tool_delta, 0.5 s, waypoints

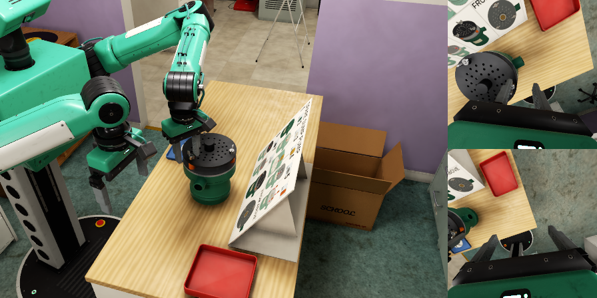R -200 554 559, 1 100 0, -45 1 -89, 110. L -95 652 787, 0 100 0, -82 1 -58, 44. Base. Camera 873, 0 63 78, 100 -1 0

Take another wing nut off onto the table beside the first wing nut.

R500499500500500500500 L480477501500500535500 B500500500
